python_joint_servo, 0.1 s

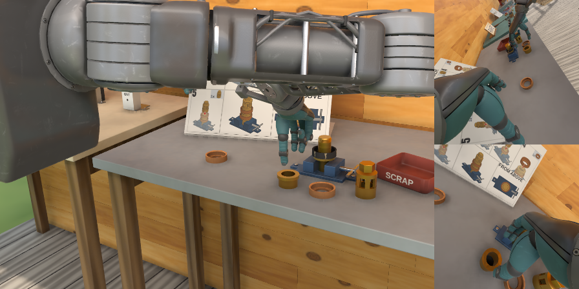R joints 81 55 -100 112 43 -57 68, 555 -201 78, 1 0 -100, 100 8 1, 66, tips 15 6 125, 23 87 126, 6 87 125, -10 40 66. L joints 60 39 -48 79 88 -78 -44, 613 190 169, 0 -1 -100, -29 96 -1, 96, tips 15 12 123, 21 -106 124, 4 -106 125, -13 -107 122. Torso joints 376. Base. Camera -390 -657 483, 77 53 -34, 56 -83 -4
right.servo_j([1.419, 0.968, -1.745, 1.952, 0.753, -0.994, 1.191])
right.gripper.move(0.066)
right.move_thumb(0.015, 0.006, 0.125)
right.move_index(0.023, 0.087, 0.126)
right.move_middle(0.006, 0.087, 0.125)
right.move_ring(-0.010, 0.040, 0.066)
left.servo_j([1.047, 0.674, -0.837, 1.381, 1.542, -1.369, -0.770])
left.gripper.move(0.096)
left.move_thumb(0.015, 0.012, 0.123)
left.move_index(0.021, -0.106, 0.124)
left.move_middle(0.004, -0.106, 0.125)
left.move_ring(-0.013, -0.107, 0.122)
torso.move(0.376)
base.move(0.000, 0.000, 0.000)

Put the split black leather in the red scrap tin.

right.servo_j([1.515, 0.954, -1.742, 1.871, 0.897, -0.985, 1.076])
right.gripper.move(0.067)
right.move_middle(0.006, 0.088, 0.125)
right.move_ring(-0.010, 0.041, 0.065)
left.servo_j([1.049, 0.674, -0.837, 1.381, 1.542, -1.371, -0.768])
torso.move(0.375)
